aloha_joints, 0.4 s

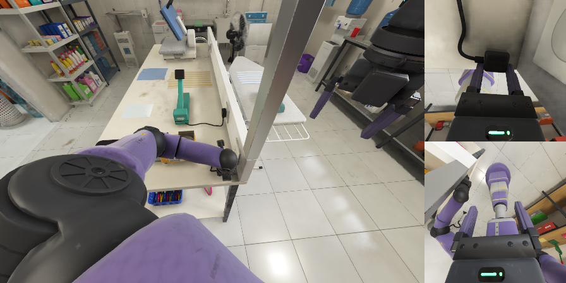R joints 121 10 -97 71 -62 98 -119, 367 2 1294, 0 0 -100, 0 -100 0, 68. L joints 43 47 -78 98 37 -69 102, 337 192 922, 24 13 -96, 67 -74 7, 39. Torso joints 532. Camera 84 52 1453, 50 42 -76, 64 -77 0
[0.755, 0.821, -1.369, 1.704, 0.648, -1.207, 1.776, 0.58, 2.117, 0.173, -1.700, 1.239, -1.075, 1.707, -2.076, 1.00, 0.532]

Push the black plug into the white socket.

[0.683, 1.002, -1.303, 1.865, 0.609, -1.005, 1.834, 0.02, 2.118, 0.176, -1.700, 1.242, -1.075, 1.706, -2.074, 1.00, 0.532]
